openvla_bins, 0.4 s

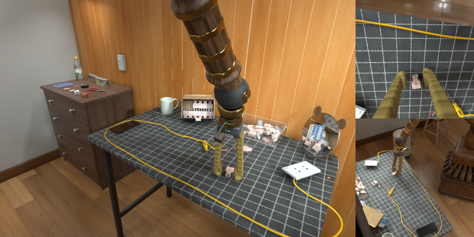R 181 189 785, 10 82 56, -91 -15 39, 48. Camera 520, -2 -92 -40

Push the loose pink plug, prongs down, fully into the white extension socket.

128 133 130 128 128 128 51
